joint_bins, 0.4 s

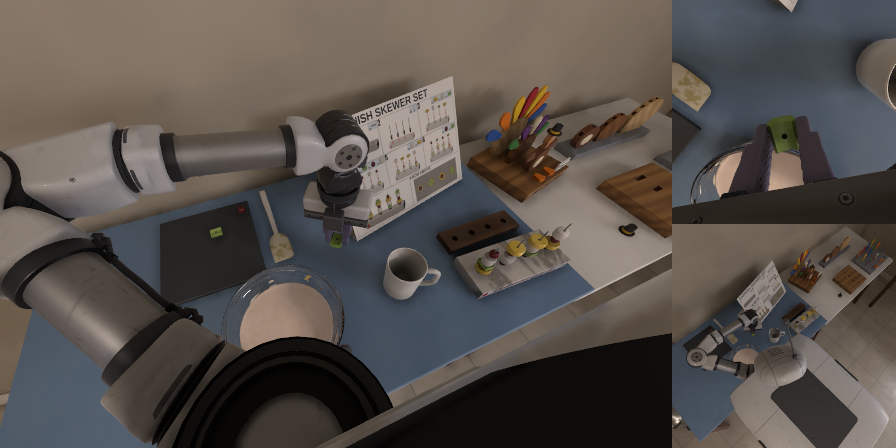R joints -43 108 83 135 72 83 -58, 534 -150 155, 0 1 -100, -57 -82 -1, 23. Torso joints 681. Base. Head -22 52. Camera 240 -28 605, 57 -23 -79, -38 -93 0

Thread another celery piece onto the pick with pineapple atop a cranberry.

200 128 127 120 126 130 12 48 128 128 128 128 128 128
